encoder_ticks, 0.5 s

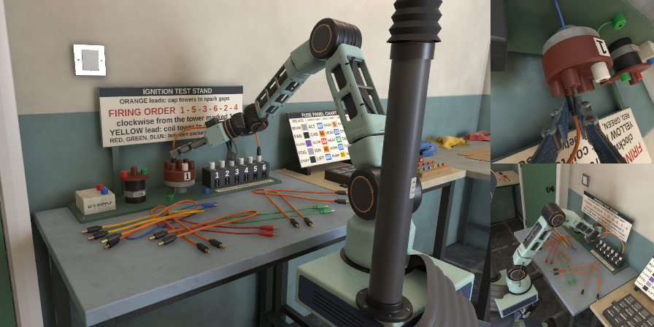R joints 16 29 14 103 94 36 -124, 701 124 134, 67 60 -43, -66 75 2, 13. Torso joints 164. Base. Camera -398 655 387, 79 -57 -23, -58 -81 2
2231,2373,2206,3224,3114,2458,637,13,164,0,0,2048

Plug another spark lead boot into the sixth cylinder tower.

2231,2373,2206,3225,3117,2458,635,28,164,0,0,2048
